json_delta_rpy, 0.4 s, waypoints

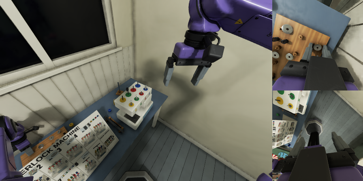R 389 -169 1267, 0 0 -100, 0 -100 0, 94. L 319 716 746, -25 9 -96, 47 88 -3, 36. Base. Camera 133 -2 1465, 73 -2 -68, -3 -100 0

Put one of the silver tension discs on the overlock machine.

{"right": {"position": {"x": 0.1, "y": 0.1, "z": 0.0}}, "left": {"position": {"x": 0.2, "y": 0.0, "z": -0.2}, "grip": 0.00}}
